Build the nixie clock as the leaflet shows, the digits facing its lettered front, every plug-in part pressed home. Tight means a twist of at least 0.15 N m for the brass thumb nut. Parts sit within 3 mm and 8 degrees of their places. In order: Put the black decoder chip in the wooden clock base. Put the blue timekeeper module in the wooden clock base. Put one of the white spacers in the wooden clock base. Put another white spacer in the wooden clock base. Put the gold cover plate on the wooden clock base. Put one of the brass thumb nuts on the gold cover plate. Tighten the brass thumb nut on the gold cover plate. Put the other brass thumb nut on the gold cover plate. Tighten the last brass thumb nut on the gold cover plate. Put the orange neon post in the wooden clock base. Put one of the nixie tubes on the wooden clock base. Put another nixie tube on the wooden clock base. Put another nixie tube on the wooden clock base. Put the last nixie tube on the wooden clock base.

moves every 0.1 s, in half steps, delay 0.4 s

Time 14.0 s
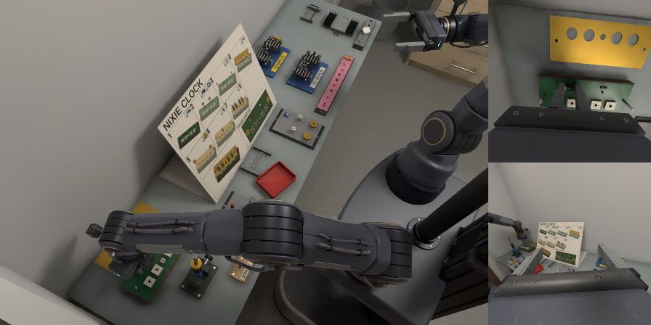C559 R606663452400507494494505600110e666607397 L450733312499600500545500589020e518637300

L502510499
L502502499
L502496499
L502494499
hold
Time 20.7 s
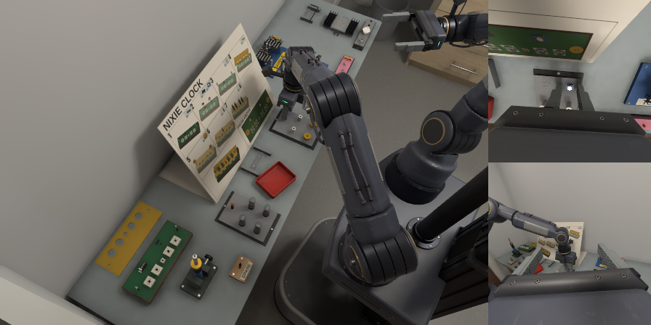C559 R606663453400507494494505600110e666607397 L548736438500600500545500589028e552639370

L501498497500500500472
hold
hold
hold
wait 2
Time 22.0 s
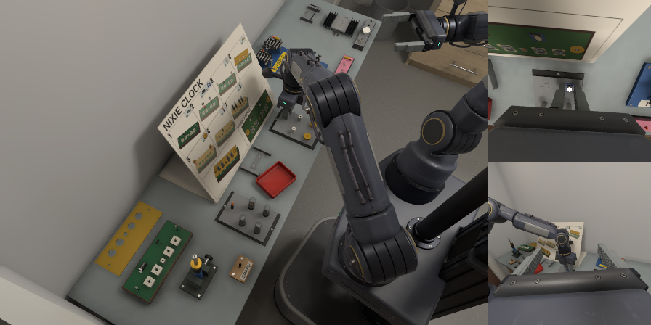C559 R606663453400507494494505600110e666607397 L548735438500600500545500589017e552639370

L458462420
L446470402e467454420
L442476395e467458415
L439484394e473464417
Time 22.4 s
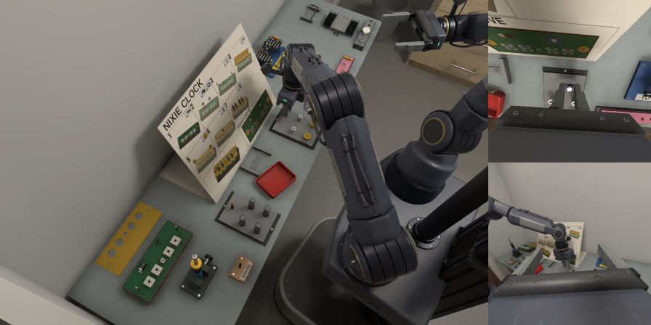C559 R606663453400507494494505600110e666607397 L543727430500600500545500589017e551633363

L437486395e479470420
L435490395e480476421
L434492397
L431494401
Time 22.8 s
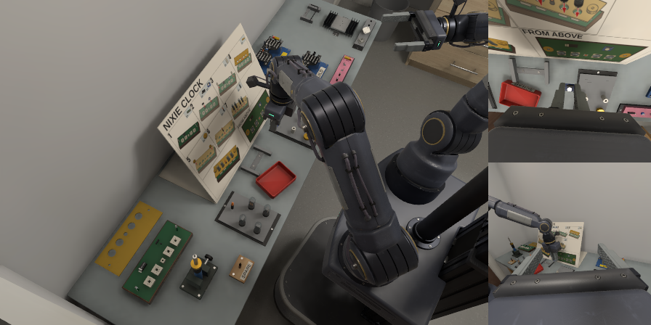C559 R606663452400507494494505600110e666607397 L532723411500600500545500589017e545623345

L428496399
L426498400
L426498404
L421498403
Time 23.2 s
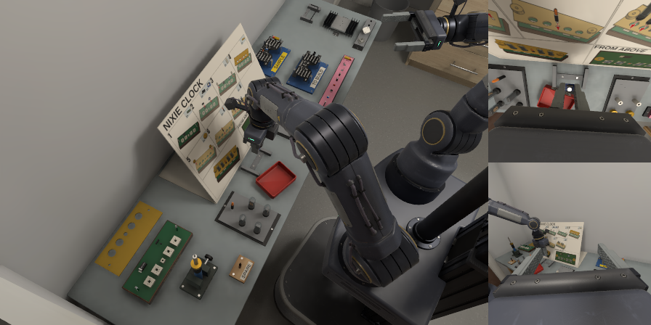C559 R606663452400507494494505600110e666607397 L518722390500600500545500589017e541619329

L420498405
L422498409
L418498411
L416500410
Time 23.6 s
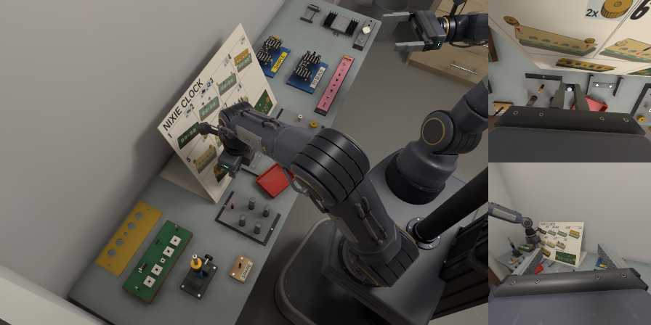C559 R606663452400507494494505600110e666607397 L499722366500600500545500589017e539618316

L416500415
L413502414
L416506419
L421512428
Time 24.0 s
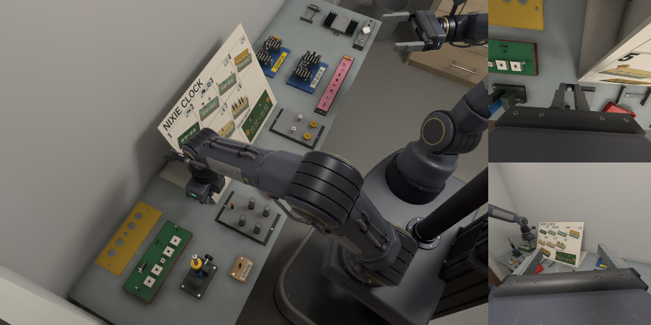C559 R606663452400507494494505600110e666607397 L484721350500600500545500589017e535620309

L432518438
L452524456
L474526476
L491528492
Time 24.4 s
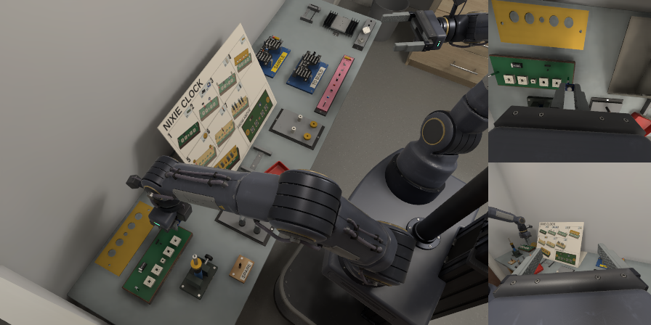C559 R606663452400507494494505600110e666607397 L466723333500600500545500589017e528626305

L499526498
L503516501
hold
hold
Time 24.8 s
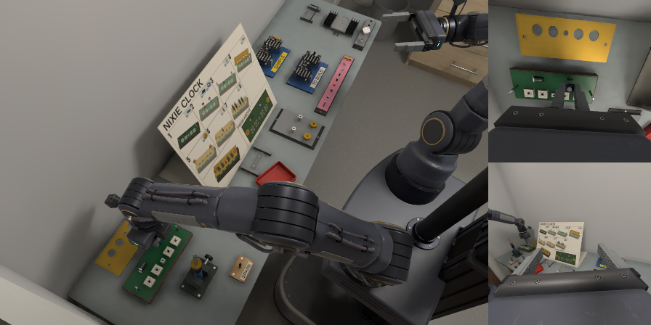C559 R606663452400507494494505600110e666607397 L459730327500600500545500589017e523631305

hold
hold
hold
L501498502
hold
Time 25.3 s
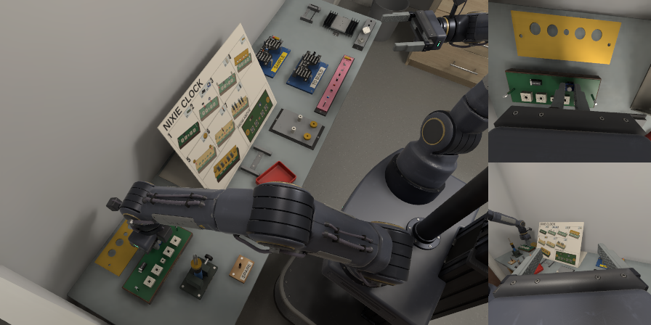C559 R606663452400507494494505600110e666607397 L459731327500600500545500589017e522632305

hold
hold
L502504499
L502508499
L502506499
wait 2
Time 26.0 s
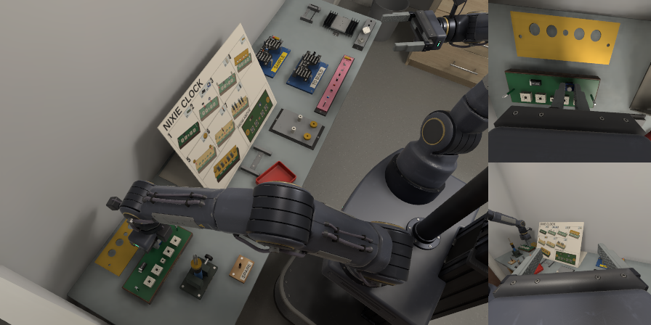C559 R606663452400507494494505600110e666607397 L459731328500600500545500589017e522632305

L502502499
L502508499
L502512499
L502514499
L502514499
hold
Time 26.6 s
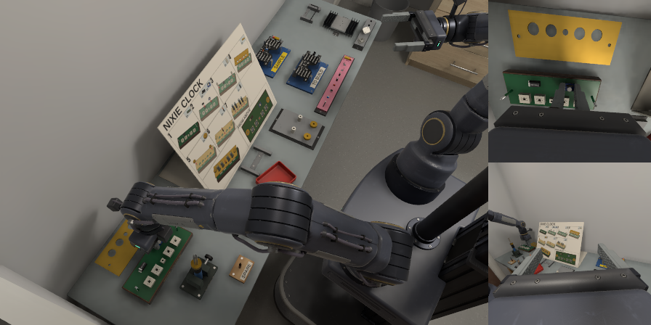C559 R606663452400507494494505600110e666607397 L459732328500600500545500589017e521633305

hold
L502510499
L502506499
L502500499
L502496499
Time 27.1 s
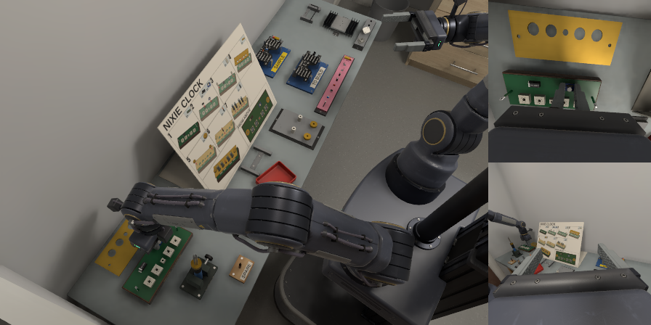C559 R606663452400507494494505600110e666607397 L459733328500600500545500589017e521633305

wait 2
L502496499501502502510
L502496499500502500509
L502496499500500500500
L502496499
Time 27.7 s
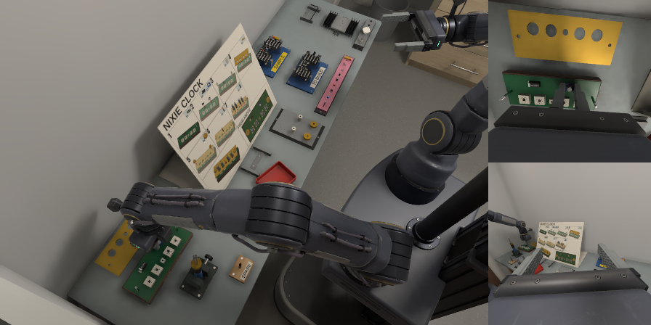C559 R605663452400507494494505600110e666607397 L459733328500600500545500589017e521633305

hold
hold
hold
hold
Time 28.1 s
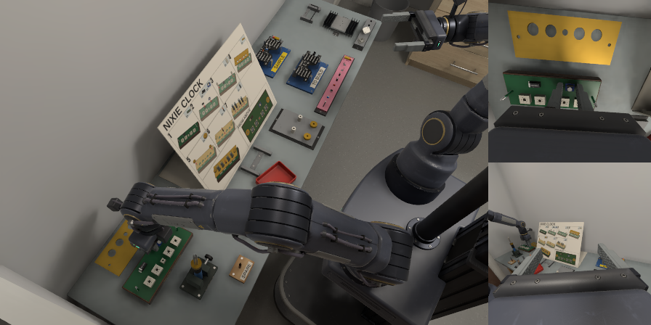C559 R606663452400507494494505600110e666607397 L459732327500600500546500589027e522632305

hold
L503482501500500500503
L504466502
L513456511
L527458523501502502500
L546468543502504503500
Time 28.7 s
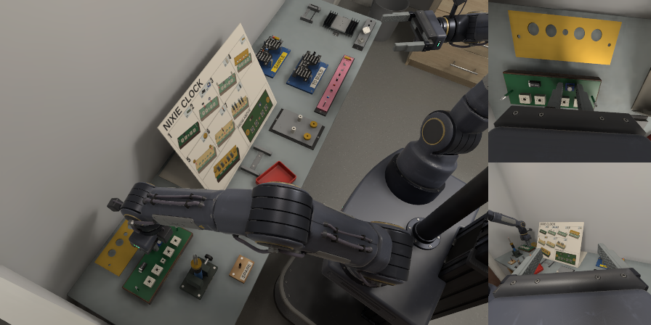C559 R605663452400507494494505600110e666607397 L459731327500600500546500589026e522632305

L564478562503508505500
L576488576505512509500
L580494583506512510500
L584498585506514510500
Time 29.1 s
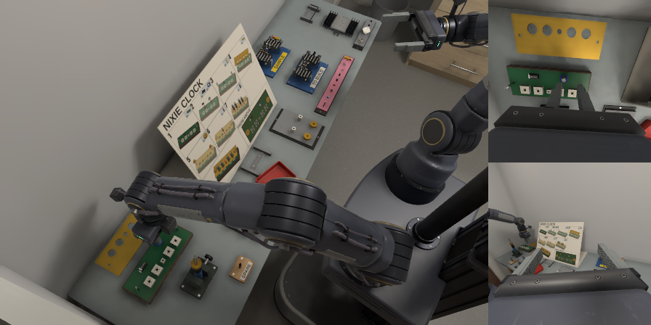C559 R606663452400507494494505600110e666607397 L464723333498600501547500588029e528626305

L588500588508516509500e532480507
L586498584508514509500e527482507
L584498585509514511500
L585498587509516511500
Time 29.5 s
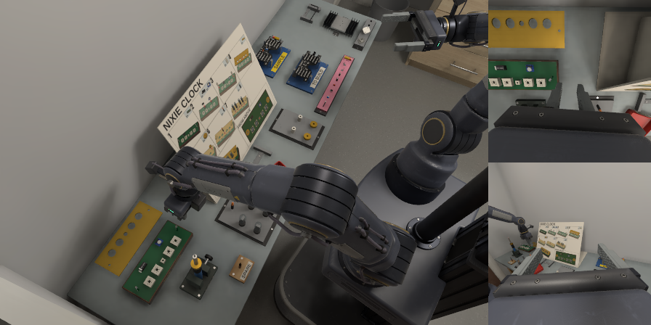C559 R606663452400507494494505600110e666607397 L481722350491600505555501584029e537619307

L588498588509516508500
L588498588509514508500
L588498588510514510500
L584498585510514510500
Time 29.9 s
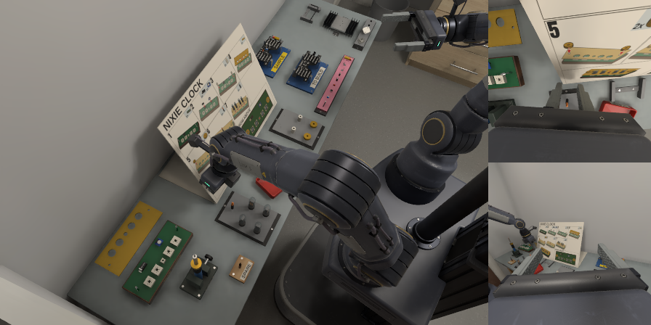C559 R606663452400507494494505600110e666607397 L499722368484598512564501577029e542616310

L587498586509516508500
L587498586509516508500
L584498585511514507500
L584498585511514507500
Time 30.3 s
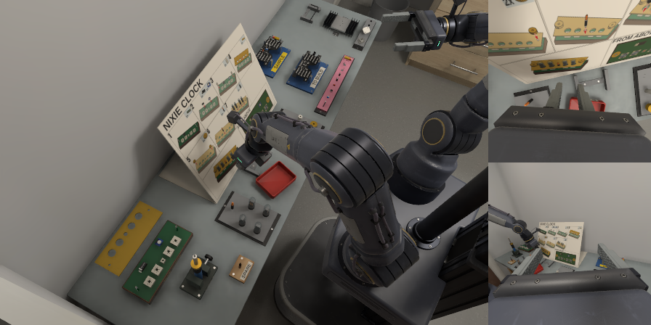C559 R606663452400507494494505600110e666607397 L519722390479595522572501569029e547614319

L584498585511514507500
L579498577507510505500
L571500567506508503500
L550510547
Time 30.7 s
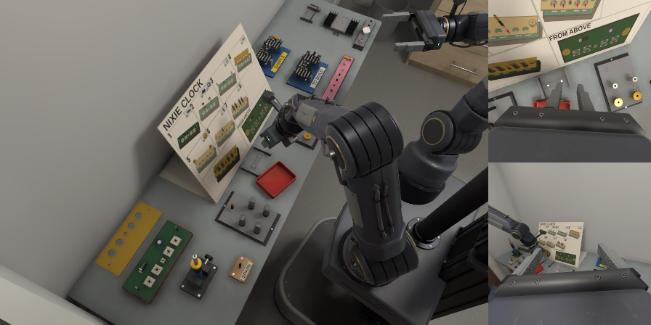C559 R606663452400507494494505600110e666607397 L535722406476593530579500562029e554613332

L531520530503502501500
L514528513
L505530501
L501518497
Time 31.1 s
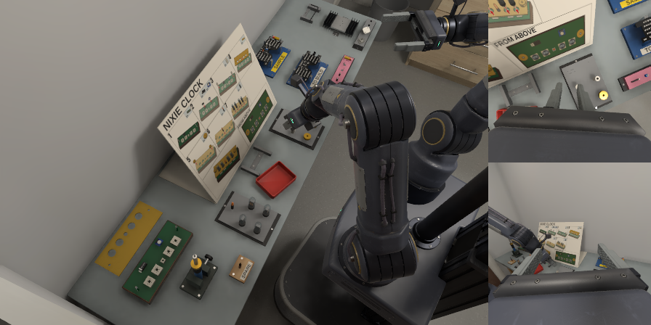C559 R606663452400507494494505600110e666607397 L550723421476590535582500557029e562615343

hold
hold
hold
L501500497
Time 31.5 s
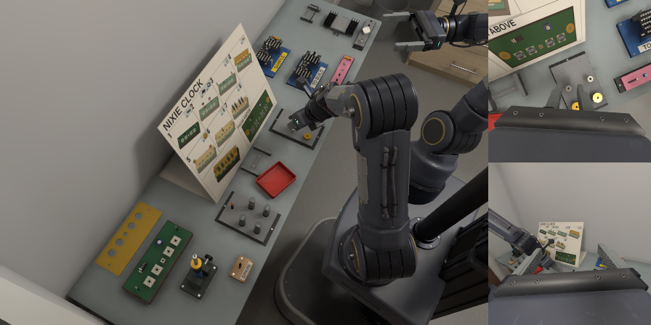C559 R606663453400507494494505600110e666607397 L552728422475590535582500557029e565617349

L501506497
L500518496
L498524497e501510518
L499522498e501510518
L501514497e503506512
L501506497
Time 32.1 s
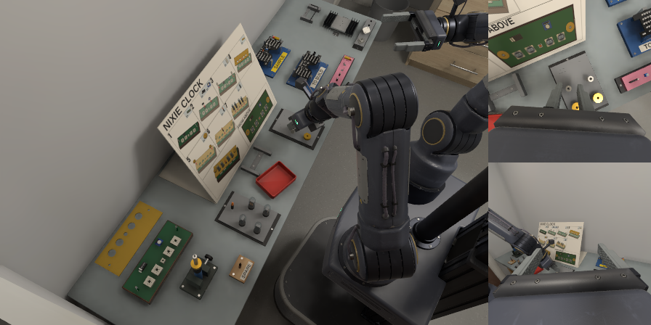C559 R606663452400507494494505600110e666607397 L552729422476590535582500557029e565617350

hold
hold
L501498497
hold
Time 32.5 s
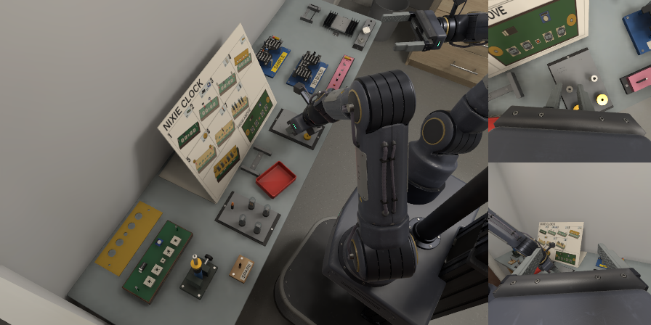C559 R606663453400507494494505600110e666607397 L551733422476590535582500557029e566619353

L500498496
hold
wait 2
L501500497500500500471
hold
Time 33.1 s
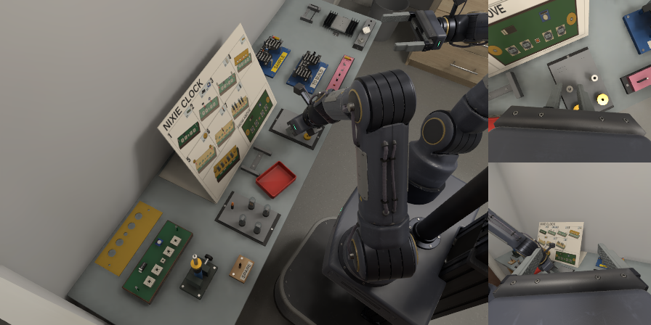C559 R606663452400507494494505600110e666607397 L551733422476590535582500557029e566619353

L501498497
hold
hold
hold
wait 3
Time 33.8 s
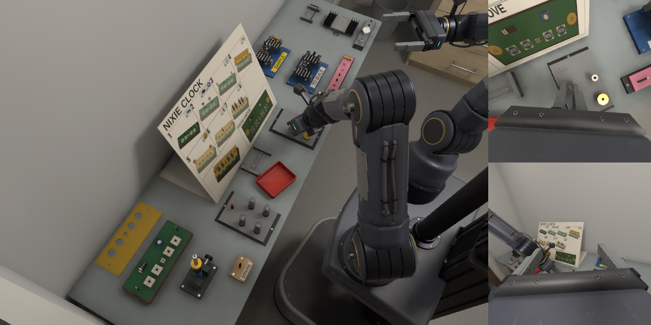C559 R606663452400507494494505600110e666607397 L551733422476590535582500557012e566619353

hold
L501486497
L501474497
L501462497
L498454497
L493432492
L488416484500496500500
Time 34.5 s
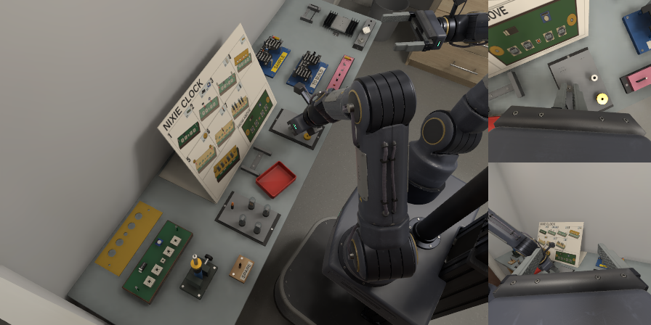C559 R606663453400507494494505600110e666607397 L552731422476590535582500557011e565618351

L478412469500494500500
L468426456500492500500
L453444439500490500500
L442466427500488500500
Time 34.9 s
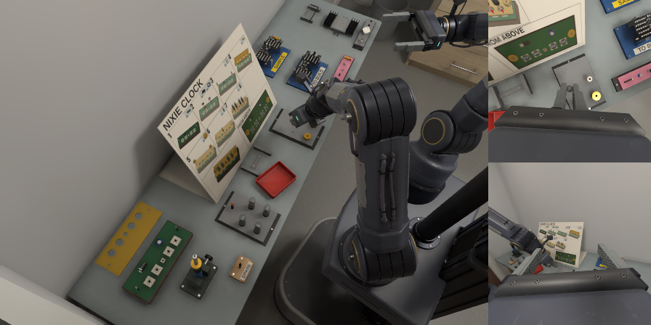C559 R606663453400507494494505600110e666607397 L550717420475590535582500558011e561613340

L429482414500486500500
L424494405498486501500
L420498398498484501500
L419498399500484500500
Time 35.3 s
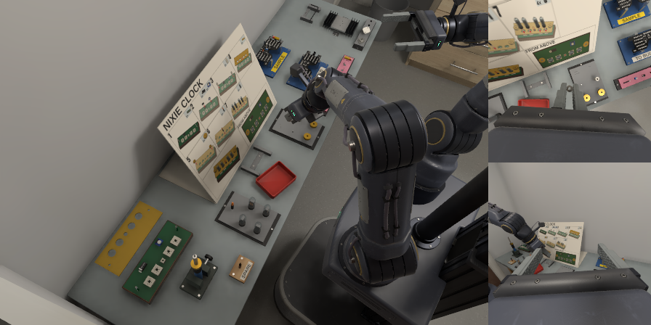C559 R606663452400507494494505600110e666607397 L541705409473590534577500563011e559609323

L421500403500484500500
L421500403498484501500
L421500400498484501500
L420498398500484500500
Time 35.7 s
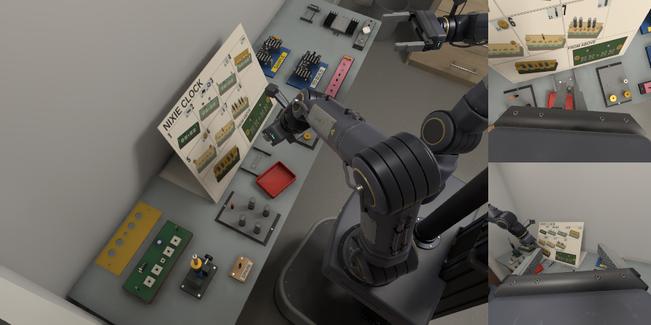C559 R606663452400507494494505600110e666607397 L522704386469590530569500572011e558608307

L419498399500484500500
L420498401500484500500
L421498403499484503500
L422498402499484503500
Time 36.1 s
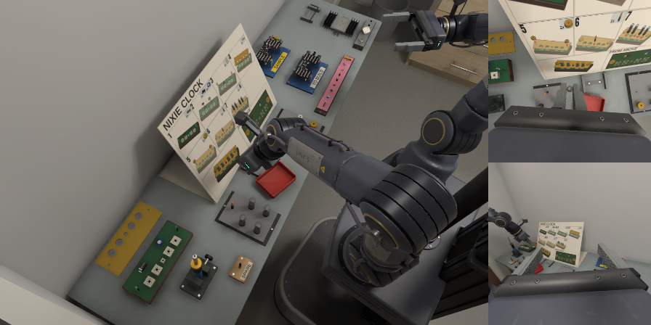C559 R606663452400507494494505600110e666607397 L507704368466590526561500579011e560609296

L422498402500484500500
L419500399500484500500
L419500399498484501500
L420498401498484501500
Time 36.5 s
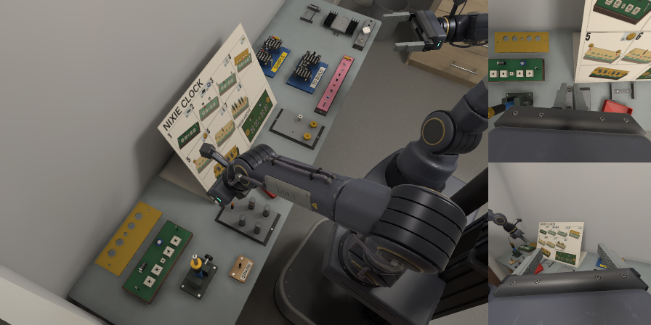C559 R606663452400507494494505600110e666607397 L490704347463590522552500585011e562609291

L421500400500484500500
L422500402500484500500
L427502406500486500500
L433504416499488503500
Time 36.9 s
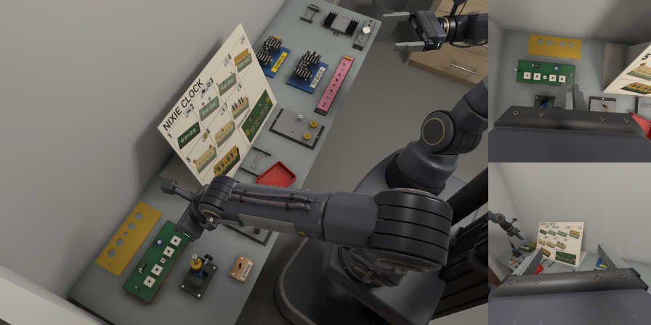C559 R606663452400507494494505600110e666607397 L472704326461590518542500591011e558610292

L448518433499490503500
L458534448498492501500
L472554463
L485566478500498500500
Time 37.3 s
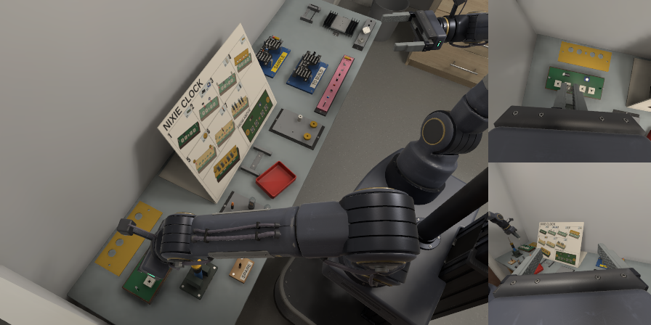C559 R606663452400507494494505600110e666607397 L457705307460590514532500595011e549614294

L493560488501498502500
L498540497
L502518499
hold
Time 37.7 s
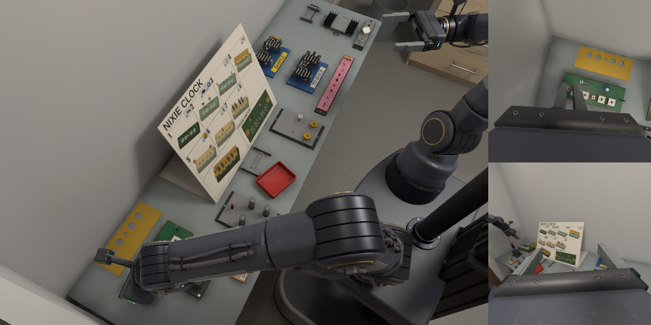C559 R606663452400507494494505600110e666607397 L450716298459591512528500596011e539619294

hold
hold
hold
L503498501
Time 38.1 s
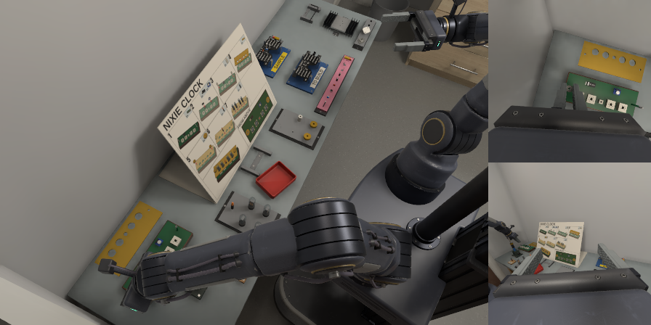C559 R606663452400507494494505600110e666607397 L449721298459590512528500596011e536621293

L502498503
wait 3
L502500499
L500504500
L500510500
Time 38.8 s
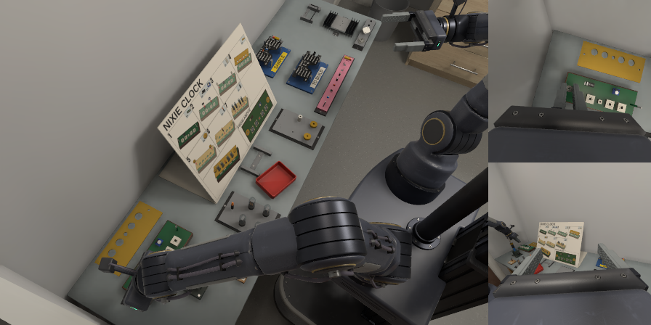C559 R606663452400507494494505600110e666607397 L449721298458590512528500596011e536621294

L502512499
hold
hold
hold
L501504502
